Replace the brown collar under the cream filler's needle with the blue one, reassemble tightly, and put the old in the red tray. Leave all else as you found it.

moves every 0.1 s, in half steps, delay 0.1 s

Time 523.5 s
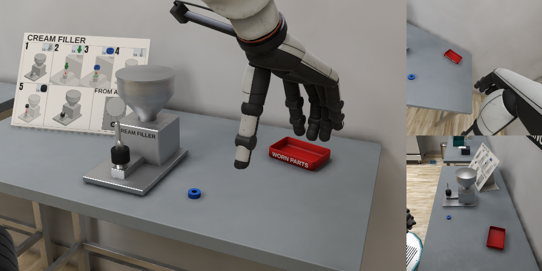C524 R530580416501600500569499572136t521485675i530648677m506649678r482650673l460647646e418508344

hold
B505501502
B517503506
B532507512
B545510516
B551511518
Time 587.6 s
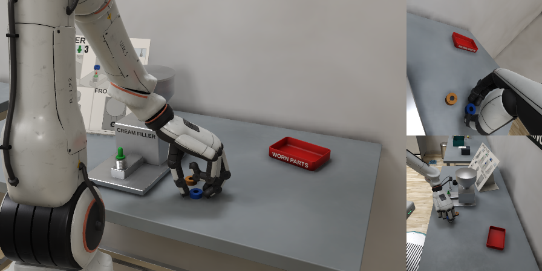C524 R498640482500600500599500513025t521543677i534589678m509590678r486557594l470556585e453508396

Rt500506500i500494500m500494500
Rt500504499i500498499m500499499
Rt501508497i499496498m500497498r500500497l501500497
Rr500500496
Rt501509498i499495499m500495498r500500496l501501496
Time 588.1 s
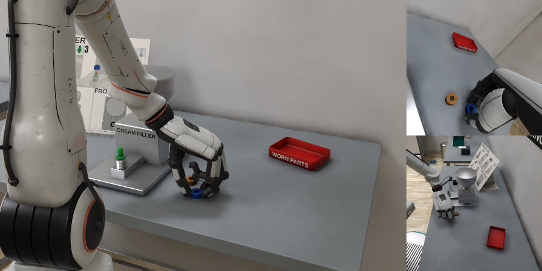C524 R498640482500600500599500513021t521545676i534586678m509587678r486557591l470556582e453508396

Rr500500496l501501496
hold
Rr500501496l500501497
Rr500501496l500501497
hold
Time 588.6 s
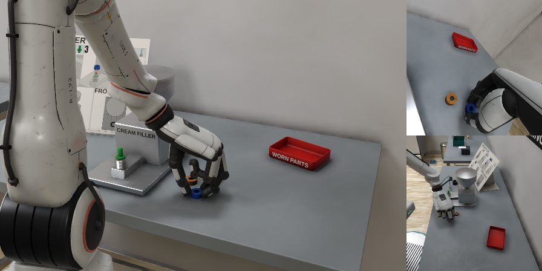C524 R498640482500600500599500513020t521545677i534586678m509587678r486558585l470558577e453508396

Rr499501497l500501497
R499502498
hold
Rr500502499
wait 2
Rt500504499i500498499m500498499
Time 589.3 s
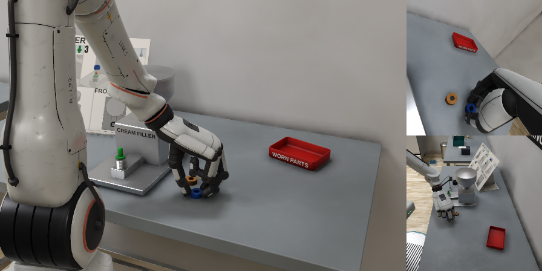C524 R498640482500600500599500513022t521544677i534587679m509588678r486559582l469559574e453508396

Rt500501500i500499500m500499500r500499500
R502500499t500499500i500501500m500501500
Rt500498500i500502500m500502500
Rt500498500i500503500m500502500
Rt500497500i500503500m500503500
Rt500496500i500503500
Rt500496500
Rt501496500
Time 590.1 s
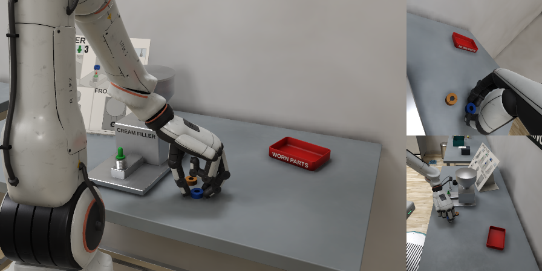C524 R498640482500600500599500513029t521541677i534591678m509591678r486559582l469559574e453508396

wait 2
Ri499500500
hold
Rt500500501
hold
Rt500501500
Rt500507500i500494500m500494500r500498512l501497511
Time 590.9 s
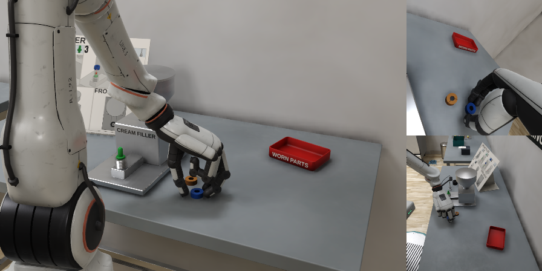C524 R498640482500600500599500513031t522539677i533591678m509592678r486559582l469559574e453508396

R501502497t500508499
Ri500494499m500494499
Rt500504499i500498499m500498499l500500502
Rt500507498i500497499m499497499r500500499l500500499
R502500499t500510498i500496499m499497499r500500496l501500496
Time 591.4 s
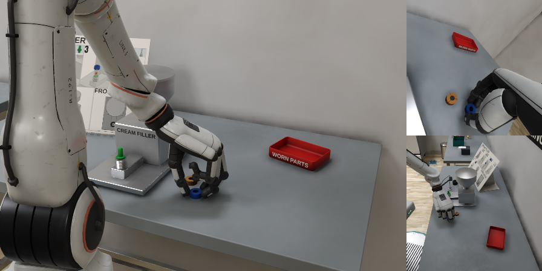C524 R497640482500600500599500513022t522543677i534586678m509586678r486557593l470555585e453508396

hold
Ri499495499m500496499r500500496l501501496
Rt501508498r500500496l501501496
Rm500496498r500500496
Rr500501496l500501497
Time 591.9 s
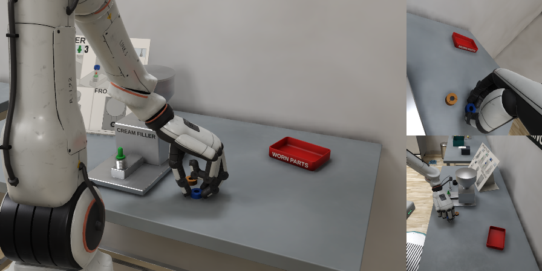C524 R498640482500600500599500513020t521545677i534586678m509586678r486557587l471556578e453508396

R501496497r500501496l500501497
R501492497
R499482498i499495498m500497499r499501496l500501497
R500468500
R492456503500502500500
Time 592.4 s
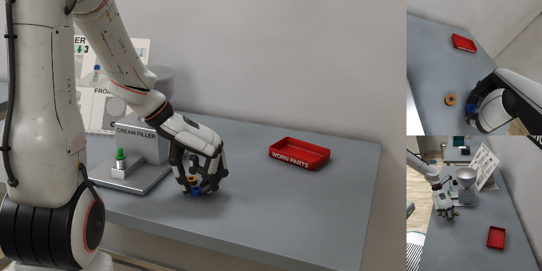C524 R497636482500600500599500513020t521544677i534586678m509585678r486558581l469558574e452507393

R476448508500506500500r500502499l500501498
R455446514500510500500
R436450522500514500500
R420454527498516501500r499502499
R415462530498518501500
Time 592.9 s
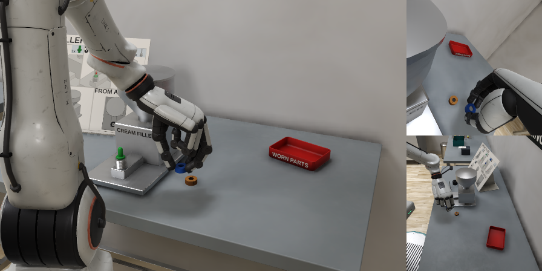C524 R484622487501600500600499502020t521544677i534586678m509585678r486560580l469559572e450507391

R415466530499520503500
R412468529499520503500
R412470529499518503500
R418478528499516503500
R428488524499516503500
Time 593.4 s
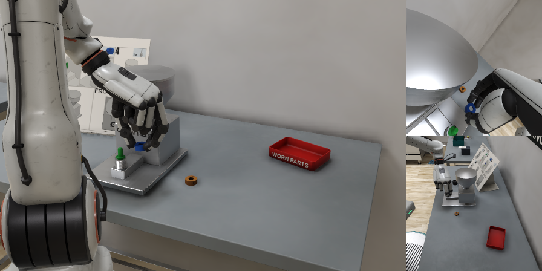C524 R460614495501600500599499485020t521544677i534586678m509585678r485561579l469559572e446509402

R441502518499514503500
R463516512499508503500
R484522505
R498518501
hold
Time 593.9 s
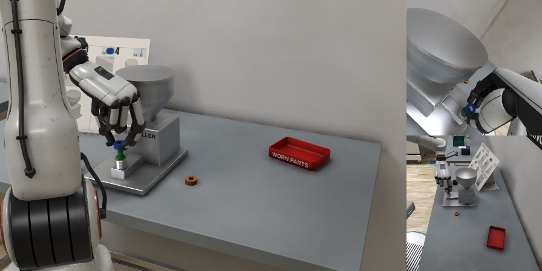C524 R451617498500600500598500478020t521544677i534586678m509585678r485561579l469559572e443511410

hold
hold
R501500497
hold
R503504498
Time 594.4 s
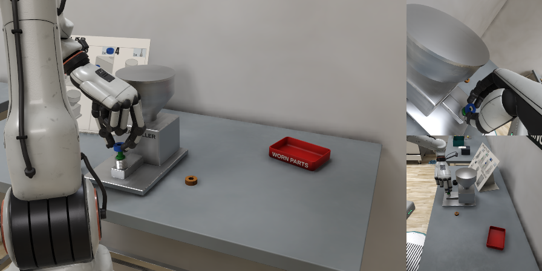C524 R451618498500600500598500478020t521544677i534586678m509585678r485561579l469559572e443511409

R503506498
R503510498
R501510497
R501510497t502509498
R501510497
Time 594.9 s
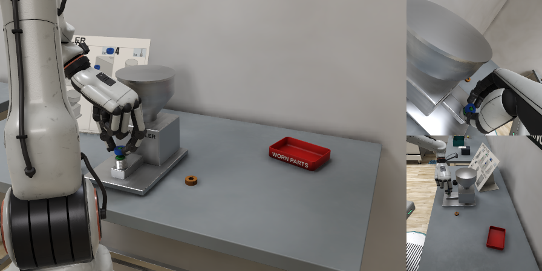C524 R451620498500600500598500478020t521544677i534586678m509585678r485561579l469559572e443512410

R502510499
R501510497
R501510497
R501510497
hold
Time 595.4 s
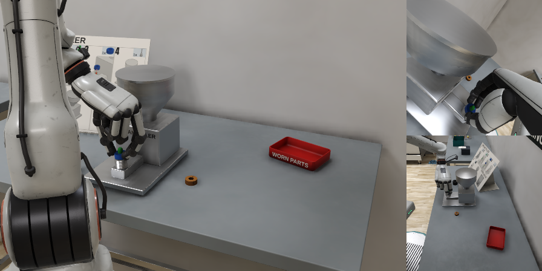C524 R451624498500600500598500478020t522544677i534586678m509585678r485561579l469559572e442512412

hold
R502500499
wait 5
Rt501504499i499497500m500499500
Rt500501500i500500501m500499500
Rt500499500i500501500m500501500
Rt500498500i500502499m500502500
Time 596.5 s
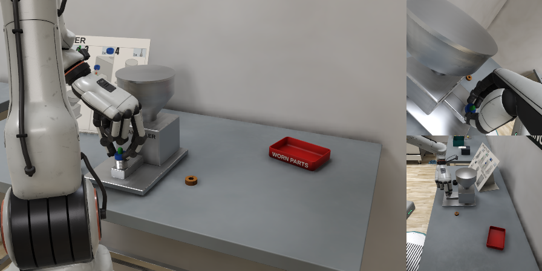C524 R451623498500600500598500478021t522543677i534587679m509586678r485561579l469559572e442512412

Rt500498500i500502499m500503500
Rt500497500i500503500m500503500
Rt500496500i500506500m500506500r500497504l501498505
Rt500498500i500505500r501496505l500498504
Rt500499499r500498508l501497508
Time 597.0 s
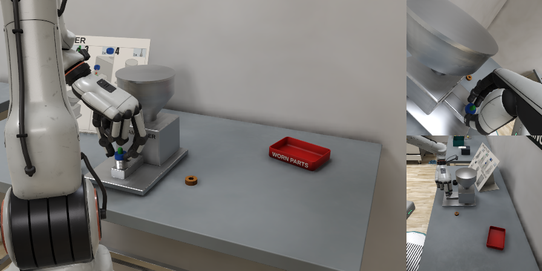C524 R452624498500600500598500478033t522539677i534593678m509593678r486558583l469557575e442512412

Rr500499505l501499504
R501486497r500500504
R501468497r500500503l500500502
R496452500r500500503
R484446505t500501500r500500503l500500502
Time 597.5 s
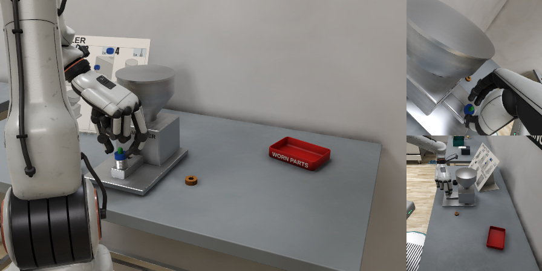C524 R451619498500600500598500478034t522539676i534594678m509594678r486558590l469556581e443511409

R460454516r500500503l501500502
R430474528r500500503l501500502
R409494536l501500502
R401506539
R407514537
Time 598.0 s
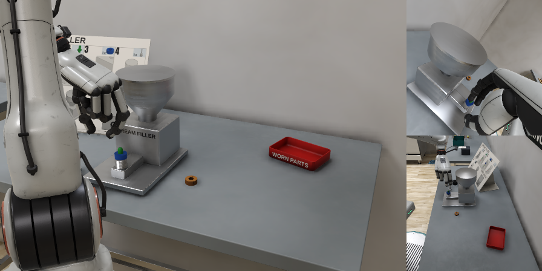C524 R435611505500600500598500478033t522540676i534594678m509594678r486558594l470556584e436515417

R422522530
R445526521501500502500m500499500
R470526512t500504499i499498499m500497499r500500498l500500499
R486520504t500501500i500498500m500498500r500499500l500499501
Ri500499500m500499500l500500501
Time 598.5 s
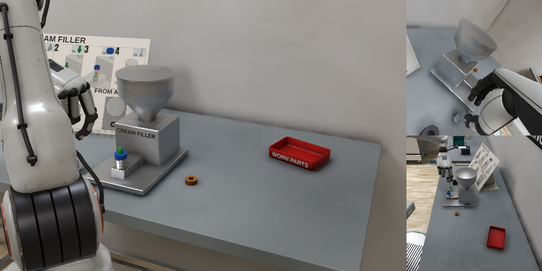C524 R419617511501600499597499478030t522541676i533593677m509592678r486557593l470556584e429522426

Rt500503499i500498500m500498499r500500498l501500498
Rt500500501i500499500m500499500r500501500l501500500
Rt500501500m500499500
R502508499t499499501m500499501r500500502
R503520498t500501500m501500500
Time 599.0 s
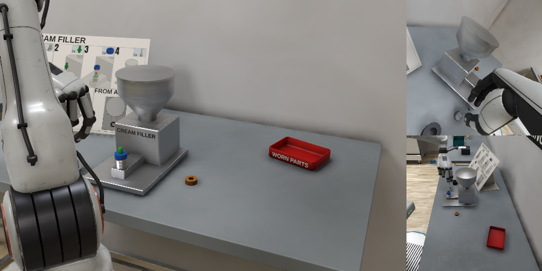C524 R418618511500600500598500478027t522542676i534591678m509590678r486557593l470555584e429522426

R502540496t500504499i500498500m500498499r500500498l500500499
R502558496t500501500i500501500m500499500r499500500l500500501
R502566496t500503500i500499500m500498500r500500499l500500499
R502558499t500505499i499498499m500497499r500501497l500501497
R501544497t500499500i500501500m500499500r500500501l501500500
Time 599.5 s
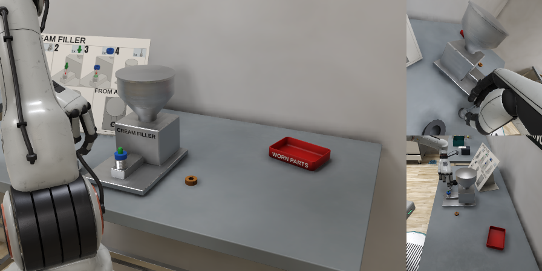C524 R419632511500600500598500478023t522545676i534591678m509588678r486557593l470555584e427525430

R501528497t500502500i500499500m500499500r500500501l501500500
R501514497t500497501i501500501m500502501r500500502l500499502
R502506499t500500501i500501500m500501500l500500501
Rt500498500i500499500
Rt500499500m500501500
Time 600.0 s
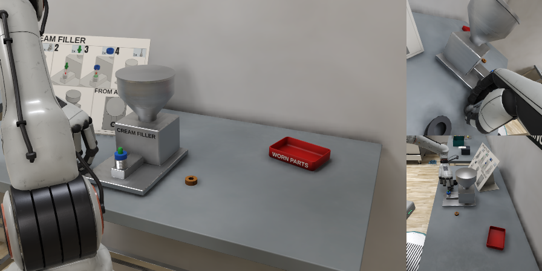C524 R419638511500600500598500478023t521545676i534590678m509588677r486557594l470555584e426526431

Rt500505500i500496500m500496500
Rt500504500i500496500
Rt500505500i500496500m500496500
Rt500504500i500496500m500496500
Rt500504500i500496500m500496500
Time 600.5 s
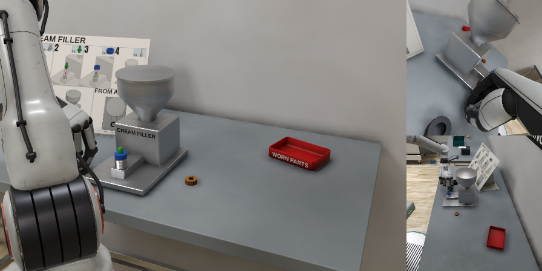C524 R419638511500600500598500478014t522549677i534585678m509584678r486557594l470555585e426526431

Rt500499500i500498500m500499500
Rt500504498
Rt500508498i499498499m500498499r500500496l500501497
Rt501511497i499497499m500496498l501500496
Ri499496498r500500496l501501496
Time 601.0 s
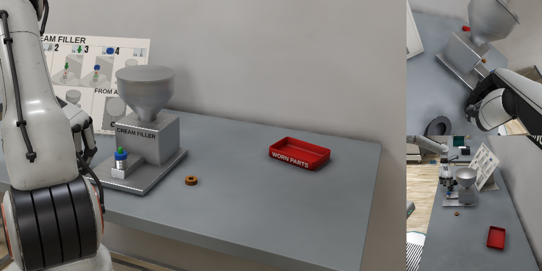C524 R419638511500600500598500478011t522551676i534584678m509583678r486557590l470556581e426526431

Ri499495498m499495498r500500496l501501496
Rr500500496
Rr500501496l500501497
Rr500501496l500501497
hold
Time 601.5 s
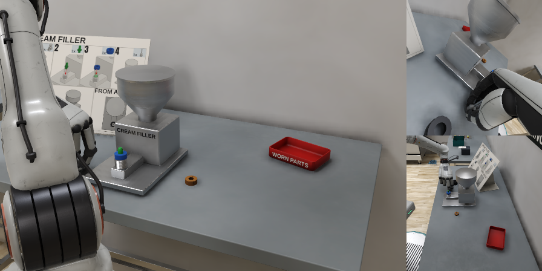C524 R419638511500600500598500478010t522552676i534584678m508582678r486558585l470558576e426526431

Rr499501496l500501497
hold
R502496499
Rt500508498r500502498l500501498
hold
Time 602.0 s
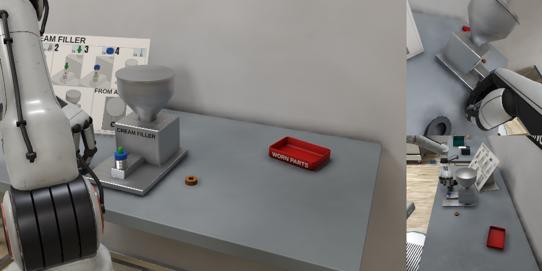C524 R419638511500600500598500478010t522552676i534584678m508582678r486559581l469559573e426526431

R501498497
hold
R501494497
R502478499
R503456498
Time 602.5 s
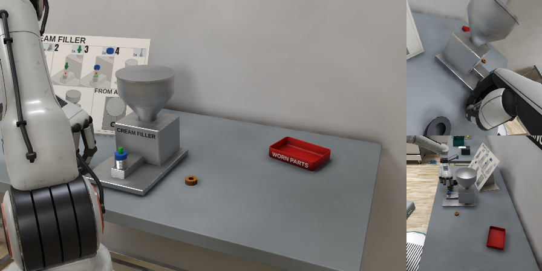C524 R419635511500600500598500478010t522552676i534584678m508582678r486560580l469560572e426525431

R515434493
R529422486
R554426478
R577436468
R590448462
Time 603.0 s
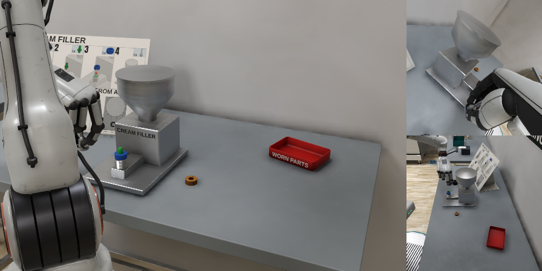C524 R430618507499600500598501478010t522552676i534584678m508582678r486560580l469560572e434517420

R591456461
R585468463
R572484469
R548504479
R524518490
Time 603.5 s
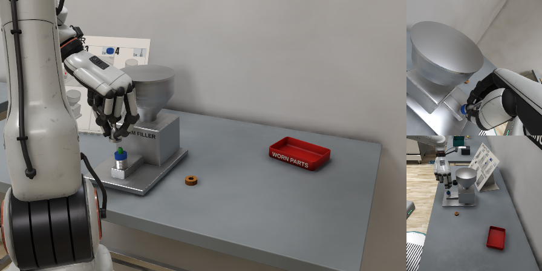C524 R450611498499600500598501478010t522552676i534584678m508582678r486560580l469560572e443511407

R507516496t499508497r499501499
hold
hold
R501498497
hold
R501502497
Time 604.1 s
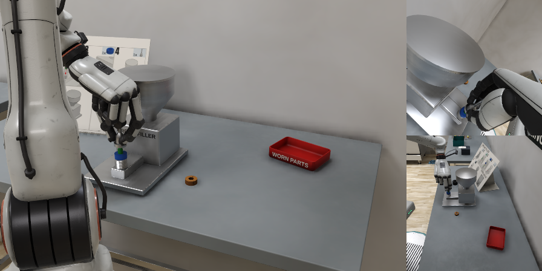C524 R451614498500600500598500478010t521552676i534583677m508582678r485561579l469560572e443511408

R501508497
R501510497
R502510499
R502508499
R501508497
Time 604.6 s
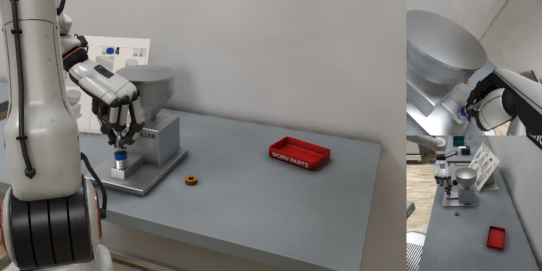C524 R451616498500600500598500478010t521552676i533583677m508582678r485561579l469560572e443511409

R501508497
R502510499
hold
hold
hold
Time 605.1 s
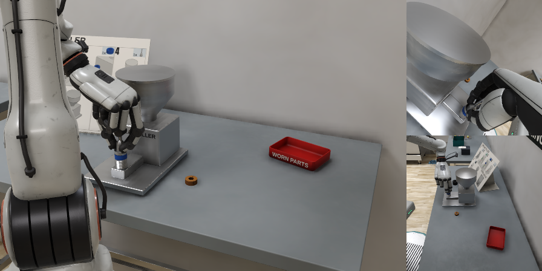C524 R451619498500600500598500478010t521552676i533583677m508582678r485561579l469560572e443512410

Rt500504499i500498500m500497499
Rt500501500i500501500m500499500
Rt500499500m500501500
Rt500499500i500502500m500502500
Rt500498500i500502500m500503500
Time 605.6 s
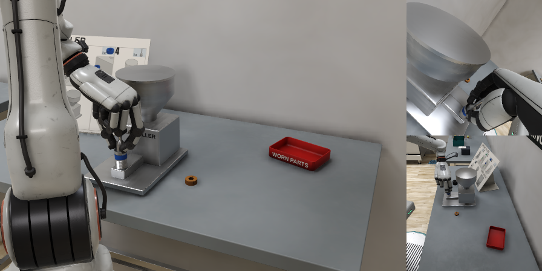C524 R451618498500600500598500478013t521550676i534584678m508583678r485561579l469560572e443512410

Rt500498500i500503500m500503500
Rt500496500i500503500m500504500
Rr500499501l500499501
Rt500497500m500503500r500498506l501498505
Ri500501500r500498505l502496506
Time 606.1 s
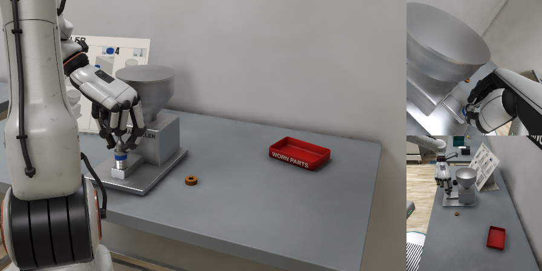C524 R451618498500600500598500478022t521545676i534588678m508588678r485560580l468559573e443512410

R501488497t501494500i500505500m501505500r501498509l501498507
R501468497t501489500i500511500m501510500r500499506
R501442497t501487500i500512500m500512500r500500505l500500504
R501420497m500508500r500500503
R500416500t500496500r500500503l501500502
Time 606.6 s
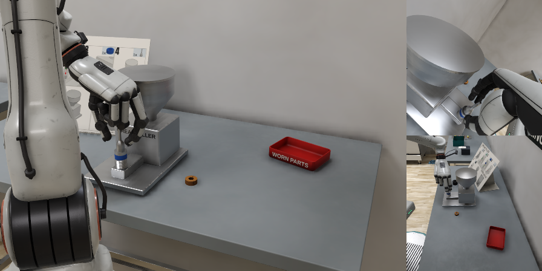C524 R451609498500600500598500478046t522533676i534600678m509600678r486558590l469556581e444510406

R495428503l501500502
R478458514r500499502
R452490528l500499502
R431516541
R421532547
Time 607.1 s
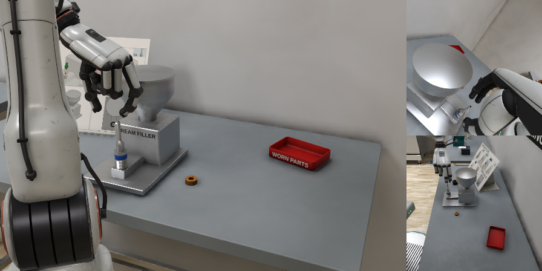C524 R444597503500600500598500478050t521531676i534602678m509602678r486557594l470556584e441512411

R417540552
R417544552
R418546550
R421548547
R423554546
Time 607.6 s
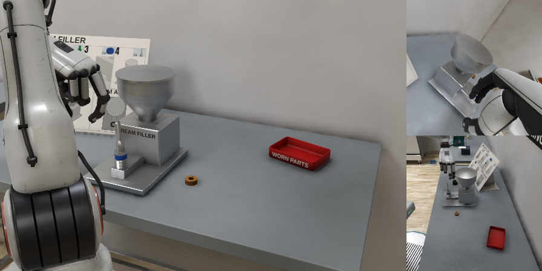C524 R421608517501600499597499478050t521531676i534602678m509602678r486557594l469555585e428524429

R426562547
R436564538
R453566527
R470558516
R486544509
